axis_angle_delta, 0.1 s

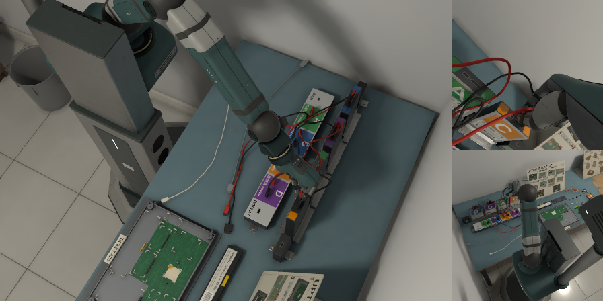R -111 -626 191, -19 -4 -98, -5 -100 5, 0, tips 15 38 124, 16 56 125, 7 44 63. Base. Camera -589 -782 1431, 35 28 -89, 49 -87 -7

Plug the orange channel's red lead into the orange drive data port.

position: -0.3 -0.3 -0.9; rotation: -0.74 0.67 -0.09 0.2; thumb: 0.2 1.7 -0.7; index: 0.3 -1.5 -0.6; middle: 0.0 0.0 0.0
base: 0.0 0.0 0.0
